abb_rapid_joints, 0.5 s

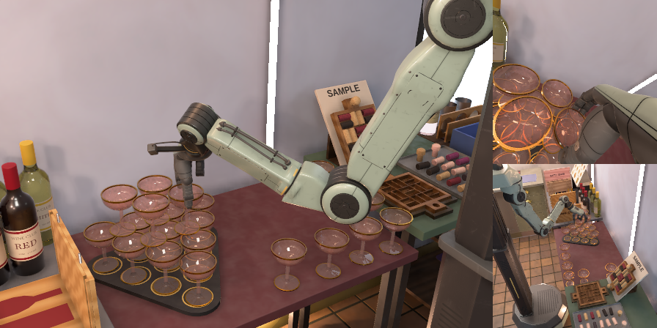R joints -44 16 100 -33 -96 54, 540 309 970, 0 0 -100, 95 -32 0, 78, tips 19 8 149, 31 105 150, 9 105 150, -13 51 67. Torso joints 748. Base. Camera -546 779 1638, 77 -45 -45, -50 -87 2
MoveAbsJ [-44.4,16.1,100.2,-32.7,-96.4,53.7], vmax, fine, tool0;
g_MoveTo 78.4;
Set_thumb [19.5,7.6,148.7];
Set_index [31.1,105.3,149.9];
Set_middle [8.6,104.9,149.8];
Set_ring [-13.3,51.4,67.2];
Set_torso [748.0];
Set_base [0.0,0.0,0.0];

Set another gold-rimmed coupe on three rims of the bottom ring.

MoveAbsJ [-44.4,16.6,101.7,-32.8,-98.0,52.6], vmax, fine, tool0;
g_MoveTo 85.5;
Set_thumb [19.3,3.7,148.7];
Set_index [31.1,109.5,149.9];
Set_middle [8.7,109.1,149.7];
Set_ring [-13.3,49.4,73.2];
